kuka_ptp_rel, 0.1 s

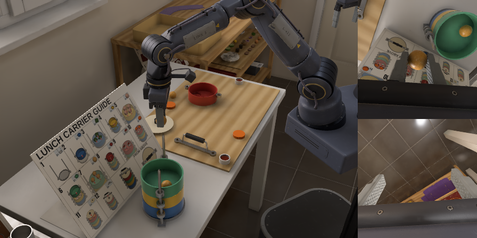R joints -12 9 -20 102 -18 67 0, 403 -305 279, 0 0 -100, 0 100 0, 110. L joints 37 29 -64 69 28 77 -37, 174 698 253, 0 -1 -100, -83 55 0, 29. Torso joints 505. Base. Camera -680 1099 918, 72 -39 -58, -48 -88 -1

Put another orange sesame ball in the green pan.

L: PTP_REL {A1 4.09, A2 1.11, A3 0.86, A4 -2.72, A5 1.46, A6 1.57, A7 -1.15}
L: GRIP(26.5)
